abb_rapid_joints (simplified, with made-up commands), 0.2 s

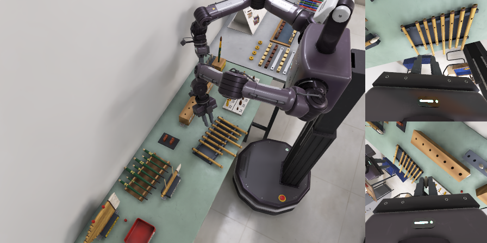R joints 97 28 -107 67 -71 40 109, 561 -110 1028, -21 46 -87, 34 -80 -50, 10. L joints 107 9 -135 82 -77 33 110, 454 174 958, -34 30 -89, -65 -76 -1, 22. Torso joints 800. Base. Camera 331 986 2220, 17 -52 -84, -96 -27 -3
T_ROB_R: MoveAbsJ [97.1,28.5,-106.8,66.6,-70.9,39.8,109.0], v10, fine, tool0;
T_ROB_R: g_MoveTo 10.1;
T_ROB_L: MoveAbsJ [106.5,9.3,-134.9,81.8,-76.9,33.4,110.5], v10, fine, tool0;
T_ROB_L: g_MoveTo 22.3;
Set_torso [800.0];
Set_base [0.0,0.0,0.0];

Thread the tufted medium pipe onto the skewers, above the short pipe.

T_ROB_R: MoveAbsJ [96.9,29.3,-105.2,66.7,-70.8,44.5,106.5], v150, fine, tool0;
T_ROB_R: g_MoveTo 0.2;
T_ROB_L: MoveAbsJ [99.9,7.0,-130.3,78.5,-75.1,33.6,125.1], v400, fine, tool0;
Set_base [0.0,-0.1,0.0];
